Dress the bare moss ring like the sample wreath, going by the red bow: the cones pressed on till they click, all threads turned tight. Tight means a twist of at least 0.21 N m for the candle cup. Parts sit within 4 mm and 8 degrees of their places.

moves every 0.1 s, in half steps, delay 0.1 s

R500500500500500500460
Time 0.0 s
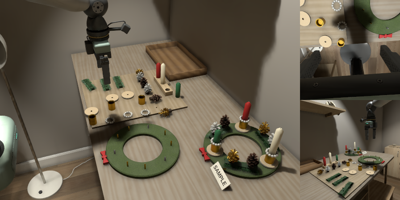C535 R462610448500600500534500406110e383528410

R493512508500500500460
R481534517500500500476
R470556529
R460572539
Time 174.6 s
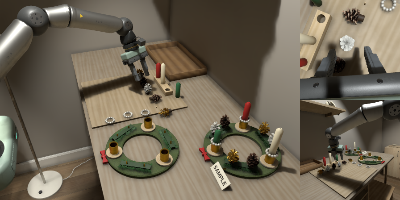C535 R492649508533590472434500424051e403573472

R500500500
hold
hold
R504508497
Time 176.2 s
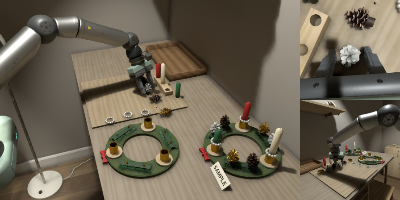C535 R498663504534590472436500423051e408579473

hold
hold
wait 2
R500486500
R499472497
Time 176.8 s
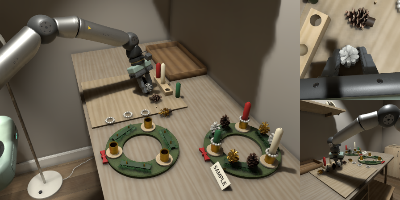C535 R498663504533590472436500423035e408579473

R494464483500496500500
R487462461500492500500
R480462434501484503500
R472468414501478503500
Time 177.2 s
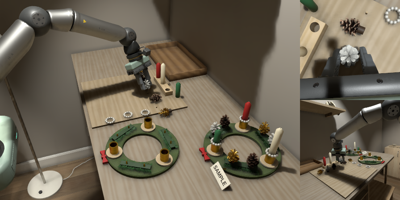C535 R496655498535590474440500420035e405572470

R467474404501478503500
R466480401499478502500
R467486399499476502500
R468488397499476502500
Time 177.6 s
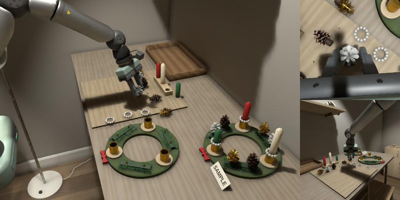C535 R489650477538591481455500411035e397552457

R468490397500476500500
R467494399500476500500
R467496399500478500500
R467500399500478500500
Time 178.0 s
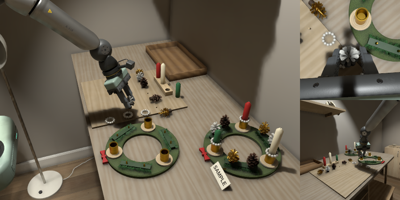C535 R482648457540591488471500404035e391539441

R467506399498476499500
R470512406498478499500
R477520430498484499500
R486526456500490500500
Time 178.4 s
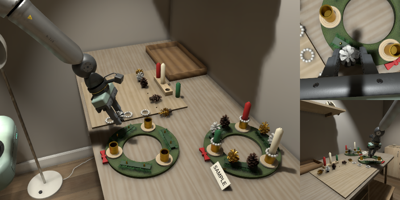C535 R474650433543590496490500401035e388532425

R493526480
R498520495500498500500
hold
R500502500
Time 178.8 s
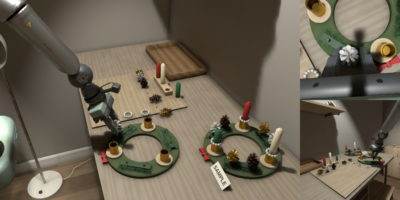C535 R473655429543590497493500400035e390532423

hold
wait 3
R503502499501500498500
R503506499502500497500
R501512498
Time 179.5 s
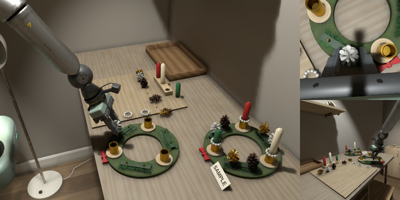C535 R473655429544590497493500400035e390532423

R500514500501500498500
R498516499
R498516499
R500516500
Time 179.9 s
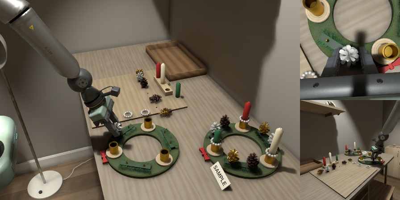C535 R473658429545589498493501400035e392533424

R500516500
R500522500
R500526500
R500528500
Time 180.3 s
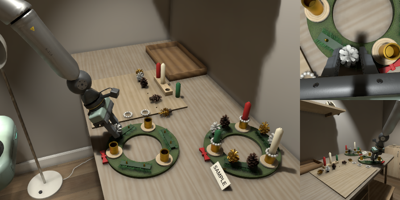C535 R473659429546589499493502400035e393534426

hold
hold
R500516500
R500506500
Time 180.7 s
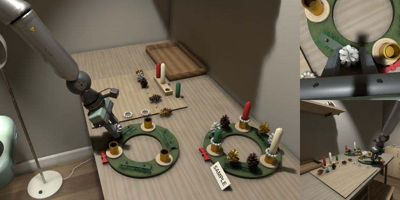C535 R473659429547588499493502400035e393534426

R500498500
R500494500
R500492500
hold
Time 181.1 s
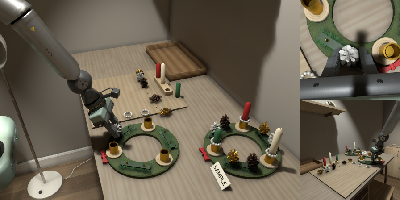C535 R473659429545589499493502400035e393533424

R500494500498500499500
hold
hold
R501500498
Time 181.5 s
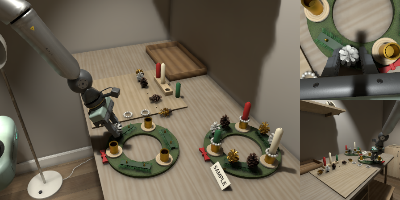C535 R473658429545589498493502400035e393533424

R500504500498500499512
R500502500
hold
hold
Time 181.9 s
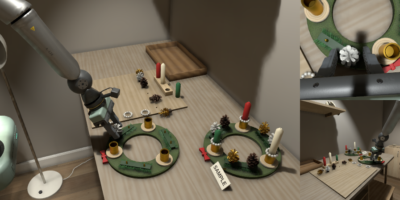C535 R473658429545589498493502400047e393533425

hold
hold
R497478498
R491454500
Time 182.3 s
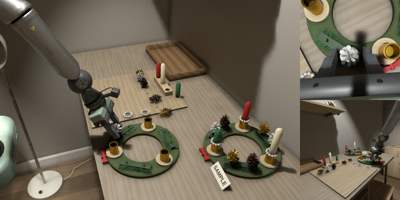C535 R473659429545589498493501400047e393534426

R489438503
R493438517499502502504
R501450548499506502500
R507468582500510500500
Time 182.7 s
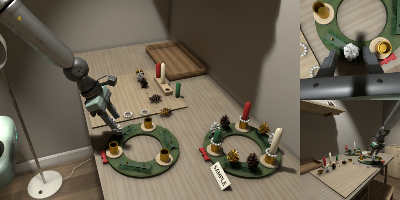C535 R471646431545589497492501400051e383529420

R511484600499512502500
R513490601499512502500
R513494601500514500500
R513496601500514500500
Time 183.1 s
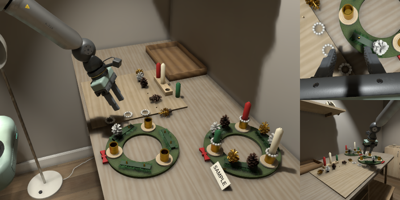C535 R473641451544590493484500401051e382531430

R514500602502512501500
R515502600502512501500
R515504600500512500500
R514504602500512500500
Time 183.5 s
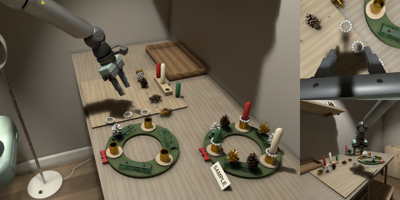C535 R477641473542590489473501404051e385538444

R515506600500512500500
R516508598500512500500
R518510599500512500500
R518514599500512500500
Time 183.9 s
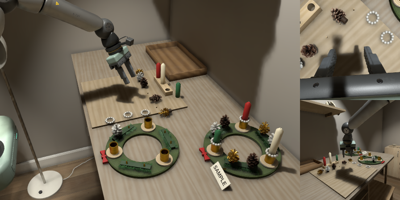C535 R480642496540590484464500407051e389550459

R521518594499512497500
R522522588499512497500
R520524564500508500500
R516524537502504501500
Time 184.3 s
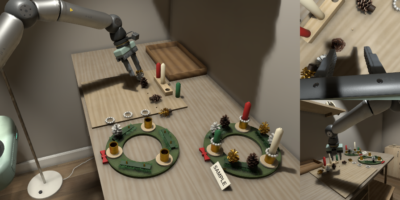C535 R485646517539590480455499411051e396567472

R510512515
R504504505501500498500
hold
hold
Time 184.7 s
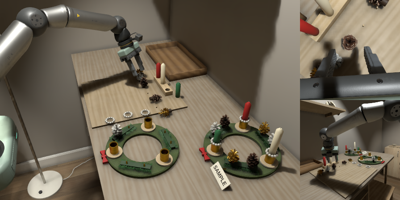C535 R487649521539590479453500412051e400574475

R504508500
R508518498
R513528493
R516534493
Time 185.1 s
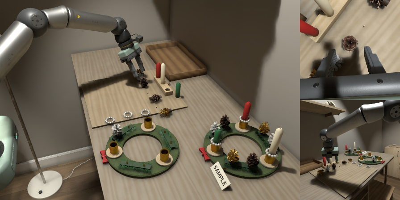C535 R488651521539590479453500412051e400575475

R516538493
R516536493
R514534492
R513528493
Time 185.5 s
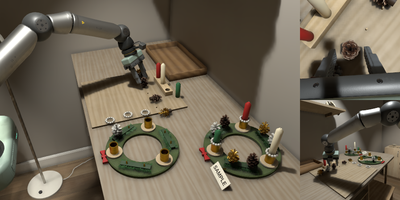C535 R491659519539590479453500412051e403579476

R506516497
hold
R500500500
R500500500500500500473
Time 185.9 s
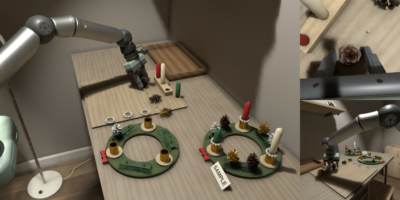C535 R493663518539590479453500412051e404581476

hold
hold
hold
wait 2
R500486500
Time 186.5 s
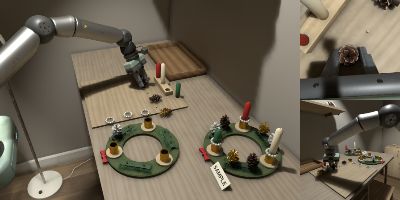C535 R493663518539590479453500412035e404581476

R499472497
R498464483500496500500
R496464461500490500500
R492464432501484503500
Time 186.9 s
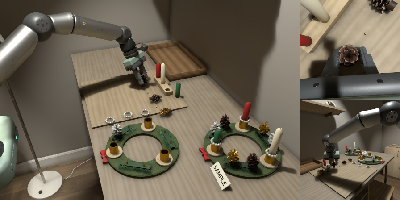C535 R493658517539590480454500411035e403577475

R487468408501480503500
R486474398501478503500
R486480398499476502500
R488486395499476502500
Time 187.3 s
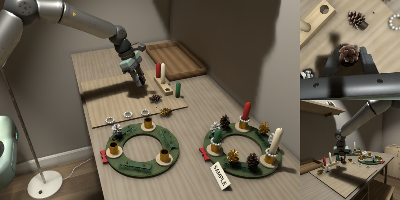C535 R490651499541590487468501405035e398558463

R486488394499476502500
R486490394499476502500
R485494395500478500500
R485496395500478500500
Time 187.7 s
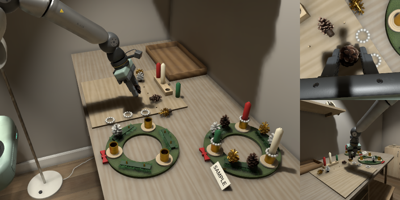C535 R487648475542591494487500401035e396544446

R487500396500476500500
R487506396500476500500
R488512402499478497500
R491520426499484497500
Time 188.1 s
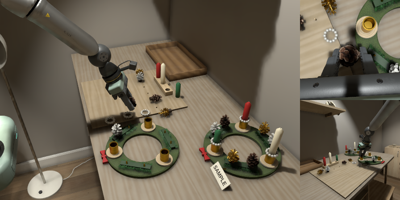C535 R484649452543590502505500400035e395535429

R493526455500490500500
R497524480
R501518494500498500500
R500510500
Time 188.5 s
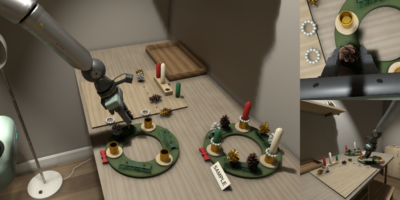C535 R482653441543590506514500401035e397534421

R500504500
hold
hold
R500504500504500497500
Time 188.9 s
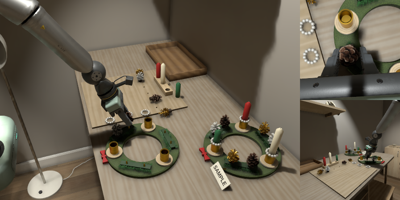C535 R482655441543590506514500401035e398535421

R501508498507500495500
R501512498506500497500
R500514500
R500514500
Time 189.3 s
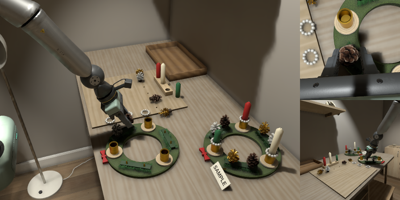C535 R482657440545589510514503401035e399535419

R500514500
R500516500
R500518500
R500524500
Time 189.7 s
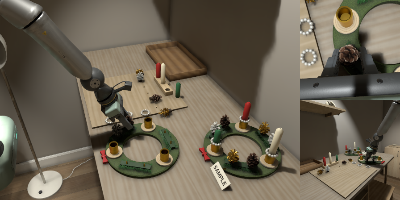C535 R482659440546588510514504401035e401536420

R500528500
R500528500
hold
hold
R500516500
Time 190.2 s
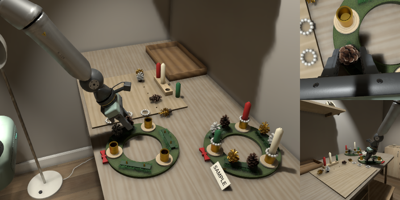C535 R482659440547588511515504401035e401536420

R500504500
R500498500
R500492500
hold
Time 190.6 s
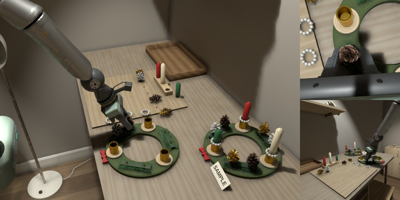C535 R482659441545588511514505401035e401536419

hold
hold
R501498498
R501500498497500498512
hold
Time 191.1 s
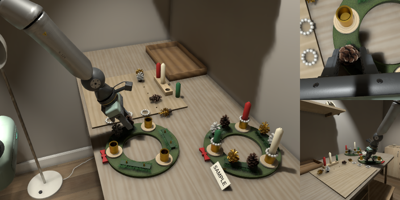C535 R482659441545589511514505401035e401536419

R498500499
hold
hold
hold
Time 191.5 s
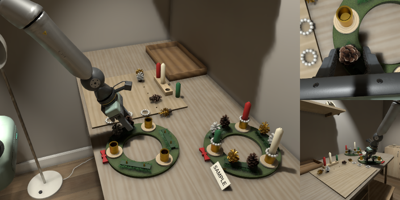C535 R482659441546588510514503401047e401536420

R497476498
R493450496
R488436500500498500500
R490436513499494502504
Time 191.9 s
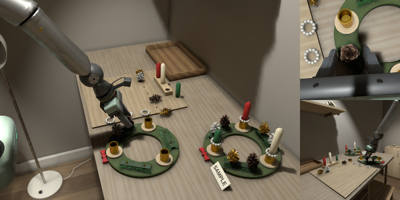C535 R481653440546588509514503401047e397534418

R495450550498486503500
R498468586498476503500
R499484605496470503500
R501492606496470503500
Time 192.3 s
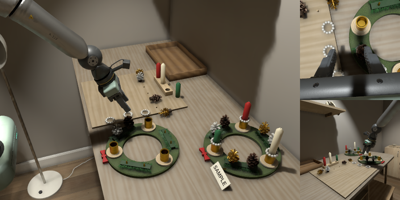C535 R480643448544589512522503402051e391531417

R502496608498470503500
R502500608499470502500
R501502606499470502500
R503504607500470500500
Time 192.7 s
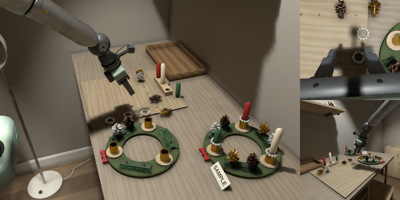C535 R481641475537591521546501411051e397535423

R504506608500470500500
R504508608500470500500
R504510608501470498500
R505512606502472497500
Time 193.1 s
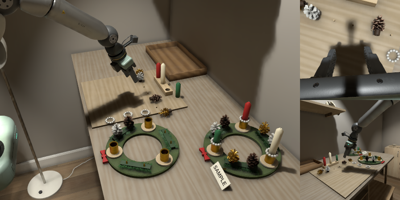C535 R481642499531591528566501425051e406542431

R505518606502472497500
R507524598501474498500
R508524573503482499500
R507522545503490499500
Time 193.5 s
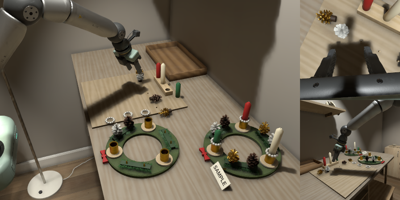C535 R483646522526590534580500440051e415553441

R504512521
hold
hold
hold
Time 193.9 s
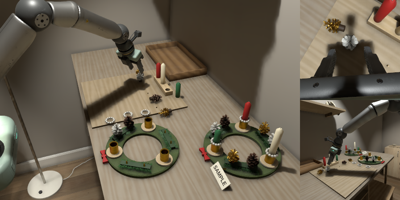C535 R484649528524590536583500444051e418557444

R503512504
R504522509501498498500
R507532513
R508534514
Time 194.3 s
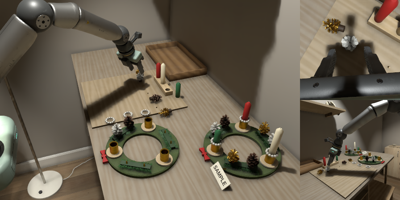C535 R485652529525590537583500444051e418559445

R510536515
R510536515
R508534514
R507528513
